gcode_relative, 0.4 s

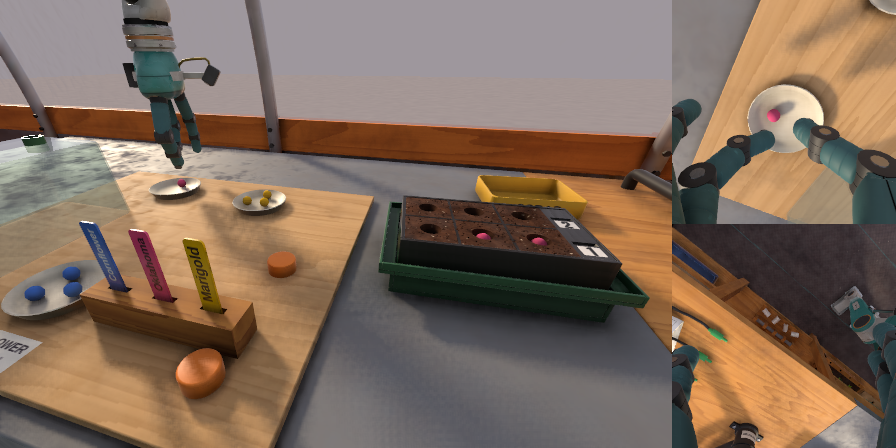R 166 -523 224, 0 0 -100, -71 70 0, 126, tips 0 -75 146, 12 74 147, -12 74 147. L 571 421 71, 0 0 -100, -88 -48 0, 40, tips 0 16 145, 12 -69 147, -12 -14 146. Base. Head 18 29. Camera 191 28 207, 83 27 -48, 31 -95 0

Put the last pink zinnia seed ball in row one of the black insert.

T2 G91 G1 X5.4 Y6.1 Z-3.7 A0.0 B0.0 C16.5 S40.7
